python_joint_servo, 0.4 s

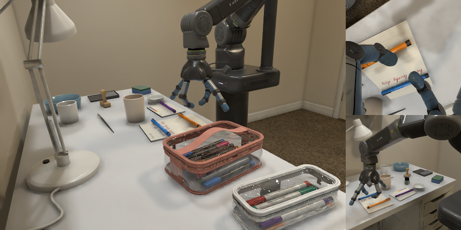R joints -86 54 -64 96 -125 -62 169, 423 349 77, 6 5 -100, 96 29 7, 28, tips 0 -22 133, 114 0 129, 0 22 133, -115 0 129. Camera 807 1006 329, -39 -86 -34, -90 43 -6
arm.servo_j([-1.496, 0.935, -1.116, 1.679, -2.177, -1.081, 2.946])
arm.gripper.move(0.028)
arm.move_thumb(0.000, -0.022, 0.133)
arm.move_index(0.114, 0.000, 0.129)
arm.move_middle(0.000, 0.022, 0.133)
arm.move_ring(-0.115, 0.000, 0.129)

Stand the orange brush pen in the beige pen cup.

arm.servo_j([-1.415, 1.053, -1.033, 1.595, -2.143, -1.095, 2.959])
arm.gripper.move(0.029)
arm.move_ring(-0.114, 0.000, 0.129)
